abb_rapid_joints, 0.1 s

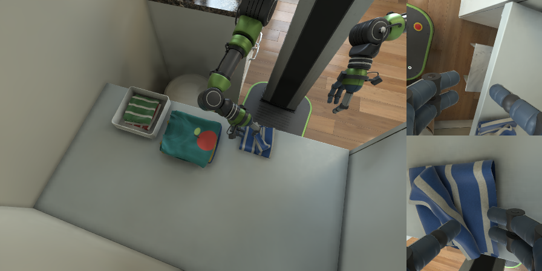R joints 5 11 66 61 -94 73, 493 -106 36, -5 39 -92, 11 -91 -39, 28, tips 0 -23 145, 12 22 146, -12 22 146. L joints -49 -37 127 -53 -68 -106, 306 140 134, 27 6 -96, 93 24 28, 32, tips 0 25 146, 12 -24 147, -12 -24 147. Torso joints 767. Base. Camera 847 -91 831, -32 -20 -93, -43 90 -5
T_ROB_R: MoveAbsJ [5.0,10.6,66.4,61.1,-94.2,73.1], vmax, fine, tool0;
T_ROB_R: g_MoveTo 28.0;
T_ROB_R: Set_thumb [0.0,-23.0,145.1];
T_ROB_R: Set_index [11.5,22.1,146.2];
T_ROB_R: Set_middle [-11.5,22.1,146.1];
T_ROB_L: MoveAbsJ [-49.0,-36.7,126.8,-53.2,-67.9,-105.6], vmax, fine, tool0;
T_ROB_L: g_MoveTo 31.9;
T_ROB_L: Set_thumb [0.0,25.1,145.6];
T_ROB_L: Set_index [11.5,-23.8,146.7];
T_ROB_L: Set_middle [-11.5,-23.8,146.5];
Set_torso [767.1];
Set_base [0.0,0.0,0.0];

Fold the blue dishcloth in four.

T_ROB_R: MoveAbsJ [6.9,8.4,70.1,60.4,-92.1,75.7], vmax, fine, tool0;
T_ROB_R: g_MoveTo 20.2;
T_ROB_R: Set_thumb [0.0,-19.9,144.4];
T_ROB_R: Set_index [11.5,19.1,146.1];
T_ROB_R: Set_middle [-11.5,19.6,145.9];
T_ROB_L: Set_thumb [0.0,24.9,145.6];
T_ROB_L: Set_index [11.5,-23.1,146.6];
T_ROB_L: Set_middle [-11.5,-23.6,146.4];
Set_base [-0.2,0.0,0.0];
